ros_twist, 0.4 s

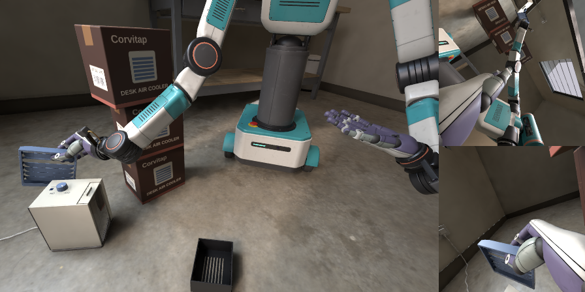R 536 -602 240, 51 -75 -43, -77 -62 16, 1, tips 15 39 121, 20 53 120, 4 56 123, -12 50 120, -27 52 107. L 420 187 456, 4 -35 93, 33 89 32, 27, tips 56 -104 74, 27 -141 92, 5 -150 97, -17 -142 92, -40 -121 80. Camera 919 -44 575, -85 -19 -49, -24 97 5

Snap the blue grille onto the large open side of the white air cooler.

right_twist: {linear: {x: -0.019, y: 0.026, z: -0.040}, angular: {x: 0.33, y: -0.04, z: -0.22}}
right_gripper: {position: 0.000}
right_thumb: {thumb_x: 0.000, thumb_y: 0.000, thumb_z: 0.000}
right_index: {index_x: 0.000, index_y: 0.000, index_z: 0.000}
right_middle: {middle_x: 0.000, middle_y: 0.000, middle_z: 0.000}
right_ring: {ring_x: 0.000, ring_y: 0.000, ring_z: 0.000}
right_little: {little_x: 0.000, little_y: 0.000, little_z: 0.000}
left_twist: {linear: {x: 0.000, y: 0.000, z: 0.000}, angular: {x: 0.00, y: 0.00, z: 0.00}}
left_gripper: {position: 0.027}
left_thumb: {thumb_x: 0.000, thumb_y: 0.000, thumb_z: 0.000}
left_index: {index_x: 0.000, index_y: 0.000, index_z: 0.000}
left_middle: {middle_x: 0.000, middle_y: 0.000, middle_z: 0.000}
left_ring: {ring_x: 0.000, ring_y: 0.000, ring_z: 0.000}
left_little: {little_x: 0.000, little_y: 0.000, little_z: 0.000}
